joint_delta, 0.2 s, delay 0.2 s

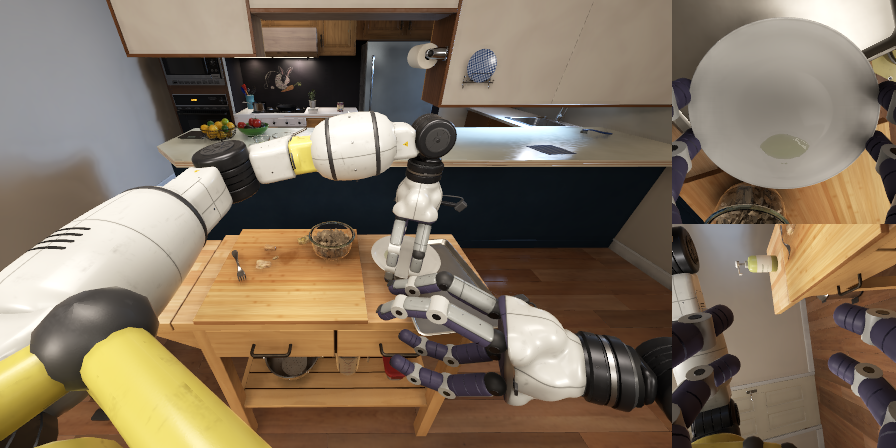R joints 66 42 -69 131 -81 33 -21, 451 100 194, -8 95 -29, 4 -28 -96, 102, tips 30 -64 235, 29 63 235, -29 63 235, -29 -64 234. L joints 96 28 -84 86 -84 100 -109, 747 184 120, -3 1 -100, -98 -20 3, 182, tips 30 106 236, 29 -102 236, -29 -103 236, -29 105 235. Torso joints 612. Camera 146 47 598, 71 45 -54, 53 -85 0

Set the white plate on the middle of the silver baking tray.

R500501500501499499501501t500501500i500500500m500500500r500500500 L475405486388461459486485t499479504i501533504m501536505r501460505
